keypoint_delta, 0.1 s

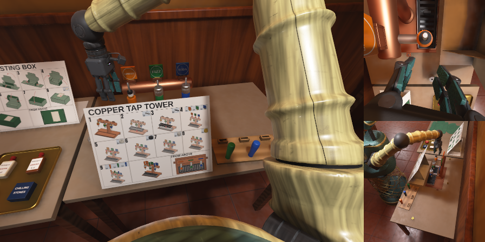R -280 369 550, 0 100 -1, -11 -1 -99, 53. Base. Camera 1322, 0 69 72, 100 0 0

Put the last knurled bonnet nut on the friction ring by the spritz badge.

R464536482500500502497501503 B500500500
